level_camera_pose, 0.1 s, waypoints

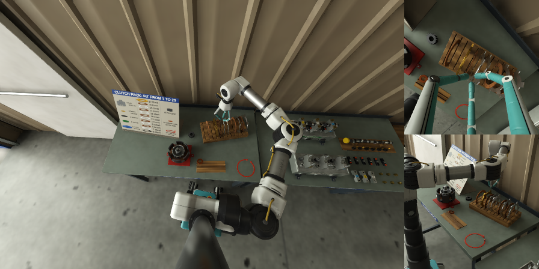R 143 892 543, 0 100 0, 99 0 16, 16, tips 0 -14 198, 13 8 198, -12 7 198. Base. Camera 1116, 0 91 42, 100 0 0
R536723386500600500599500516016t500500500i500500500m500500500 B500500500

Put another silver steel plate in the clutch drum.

R541737389501600500600500509014t500500501i500500502m499500502
